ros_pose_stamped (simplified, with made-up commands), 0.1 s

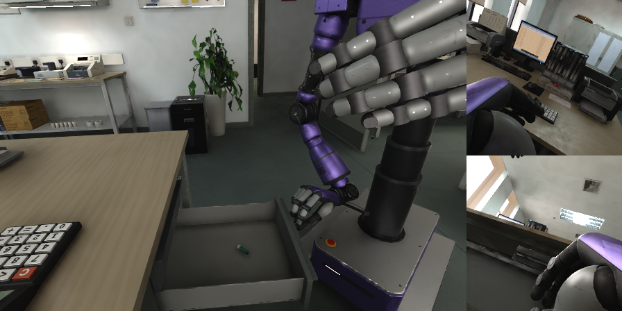R 440 -201 447, 87 -10 -48, 44 -25 86, 12, tips 27 63 216, 41 100 219, 11 101 218, -17 71 114, -38 69 103. L 729 31 1095, 6 -87 -49, -100 -3 -7, 168, tips 26 18 216, 37 -182 218, 7 -183 219, -22 -184 213, -49 -181 180. Camera 1131 188 1141, -59 -68 -44, -75 66 -3
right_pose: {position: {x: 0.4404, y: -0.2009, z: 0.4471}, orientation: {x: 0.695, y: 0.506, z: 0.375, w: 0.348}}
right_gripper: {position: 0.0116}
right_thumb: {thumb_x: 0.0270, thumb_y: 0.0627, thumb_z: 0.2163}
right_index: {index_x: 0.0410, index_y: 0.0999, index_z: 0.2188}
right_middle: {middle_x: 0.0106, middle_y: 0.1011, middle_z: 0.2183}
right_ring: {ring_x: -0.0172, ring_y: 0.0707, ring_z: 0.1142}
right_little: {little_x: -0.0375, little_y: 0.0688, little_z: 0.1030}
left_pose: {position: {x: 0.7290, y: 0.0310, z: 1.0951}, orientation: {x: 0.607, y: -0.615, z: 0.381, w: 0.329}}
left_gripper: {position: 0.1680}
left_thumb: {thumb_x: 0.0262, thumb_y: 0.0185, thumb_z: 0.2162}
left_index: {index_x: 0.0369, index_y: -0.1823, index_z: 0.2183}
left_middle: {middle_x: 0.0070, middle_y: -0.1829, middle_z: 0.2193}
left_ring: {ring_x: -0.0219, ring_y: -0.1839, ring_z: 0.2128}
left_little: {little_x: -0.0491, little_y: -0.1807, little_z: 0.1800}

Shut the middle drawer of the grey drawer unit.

right_pose: {position: {x: 0.4458, y: -0.2083, z: 0.4232}, orientation: {x: 0.712, y: 0.503, z: 0.339, w: 0.355}}
right_gripper: {position: 0.0067}
right_thumb: {thumb_x: 0.0260, thumb_y: 0.0607, thumb_z: 0.2163}
right_index: {index_x: 0.0410, index_y: 0.1019, index_z: 0.2188}
right_middle: {middle_x: 0.0106, middle_y: 0.1021, middle_z: 0.2183}
right_ring: {ring_x: -0.0172, ring_y: 0.0707, ring_z: 0.1152}
right_little: {little_x: -0.0365, little_y: 0.0678, little_z: 0.1040}
left_pose: {position: {x: 0.7291, y: 0.0308, z: 1.0952}, orientation: {x: 0.606, y: -0.615, z: 0.383, w: 0.329}}
